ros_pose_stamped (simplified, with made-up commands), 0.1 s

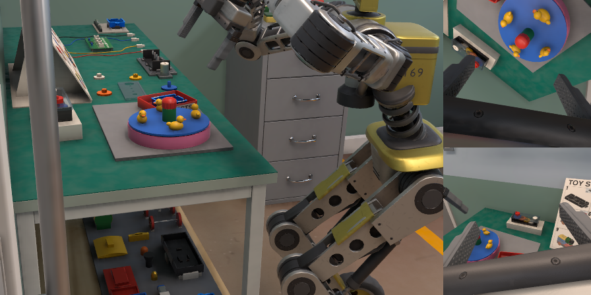R 420 -109 300, 77 64 -7, 63 -74 22, 110. L 427 171 205, 52 -6 -85, -51 78 -37, 110. Base. Camera 458 1466 514, -6 -92 -38, -100 5 3
right_pose: {position: {x: 0.4204, y: -0.1094, z: 0.3000}, orientation: {x: -0.657, y: -0.321, z: -0.663, w: 0.160}}
right_gripper: {position: 0.1100}
left_pose: {position: {x: 0.4274, y: 0.1712, z: 0.2050}, orientation: {x: -0.311, y: 0.911, z: -0.119, w: 0.244}}
left_gripper: {position: 0.1097}
base: {forward: 0.0000, left: 0.0000, turn_left: 0.000}

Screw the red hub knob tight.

finished: true
